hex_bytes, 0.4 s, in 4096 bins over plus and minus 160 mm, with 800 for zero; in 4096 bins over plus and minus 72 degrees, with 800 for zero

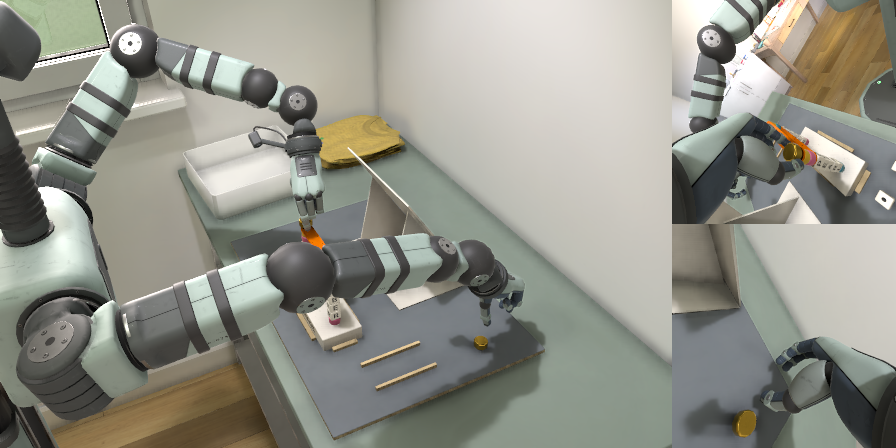R 226 816 844, 0 100 0, 76 0 65, 39, tips 12 13 105, 20 65 105, 5 65 105, -8 34 55. L -102 672 957, 0 100 0, -14 0 99, 11, tips 13 -23 104, 13 -57 105, 5 -37 58, -8 -35 51. Base. Camera 1629, -4 58 81, 100 7 0

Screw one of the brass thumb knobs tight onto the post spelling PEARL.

7FA8018018008008008408008008008008008008008008008008008007F77F67F87F9805D3FFFF800800800800800800800800800800800800800800800
